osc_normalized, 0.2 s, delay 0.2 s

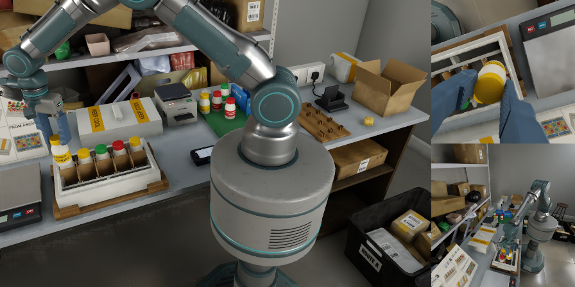R 248 607 228, 1 1 -100, 42 91 2, 38. Base. Camera -651 340 790, 79 -21 -58, -25 -97 1

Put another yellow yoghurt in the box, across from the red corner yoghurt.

[0.003, 0.003, -0.133, 0.000, 0.000, 0.000, 0.34, 0.000, 0.000, 0.000]
